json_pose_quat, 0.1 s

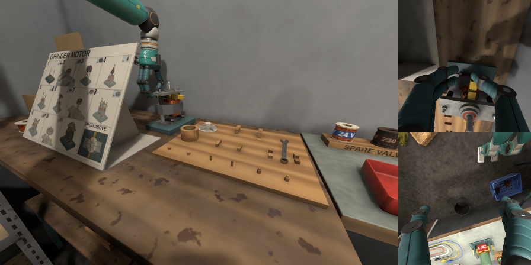R 304 -357 195, 0 0 -100, 0 100 0, 126, tips 0 -75 146, 12 74 147, -12 74 147. L 449 585 128, -7 -2 -100, 95 32 -7, 22, tips 0 20 145, 12 -19 147, -12 -19 147. Base. Head 44 23. Camera 174 65 197, 66 65 -38, 70 -71 0
{"right": {"position": [0.304, -0.357, 0.195], "rotation": [0.001, -0.001, 1.000, 0.000], "gripper": 0.126, "thumb": [0.000, -0.075, 0.146], "index": [0.012, 0.074, 0.147], "middle": [-0.012, 0.074, 0.147]}, "left": {"position": [0.449, 0.585, 0.128], "rotation": [0.023, -0.584, -0.811, 0.027], "gripper": 0.022, "thumb": [0.000, 0.020, 0.145], "index": [0.012, -0.019, 0.147], "middle": [-0.012, -0.019, 0.147]}, "base": [0.000, 0.000, 0.000], "head": [0.775, 0.395]}

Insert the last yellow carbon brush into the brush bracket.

{"left": {"position": [0.451, 0.579, 0.128], "index": [0.012, -0.018, 0.147]}}
